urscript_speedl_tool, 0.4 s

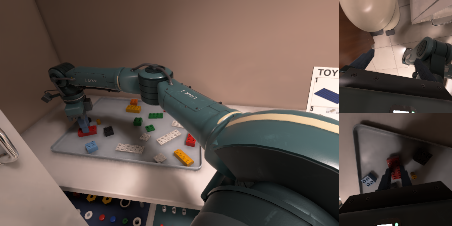R -318 392 455, 1 100 0, -30 0 95, 24. L -262 680 -237, -8 99 -10, 53 13 84, 110. Base. Head -50 36. Camera 1208, 0 58 81, 100 0 0

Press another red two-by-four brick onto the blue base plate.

speedl(in_tool([-0.108, -0.039, -0.083, -0.01, 0.00, 0.08]), a=5) # right
rq_move(224) # right
speedl(in_tool([0.000, 0.000, 0.000, 0.00, 0.00, 0.00]), a=5) # left
rq_move(0) # left
set_base([0.000, 0.000, 0.000])
set_head([0.00, 0.00])
